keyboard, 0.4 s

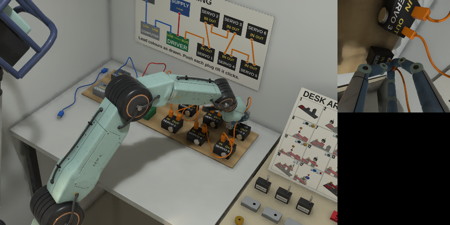R 311 1079 1286, 40 78 48, 48 -62 62, 8, tips 0 -12 143, 13 -5 144, -10 -2 144. Base. Camera 1152, 3 64 77, 100 -5 0

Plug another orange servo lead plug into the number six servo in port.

> f7 z10
